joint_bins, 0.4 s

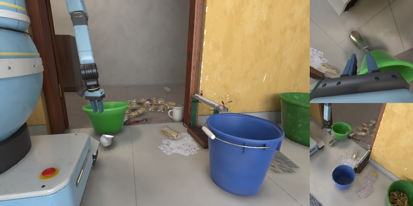R joints -82 99 -11 98 -13 -24 32, 325 403 230, 10 10 -99, -90 43 -5, 30. Camera 494 -542 534, 16 95 -28, 99 -17 0

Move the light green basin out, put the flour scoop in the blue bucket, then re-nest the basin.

141 153 132 85 86 151 103 80
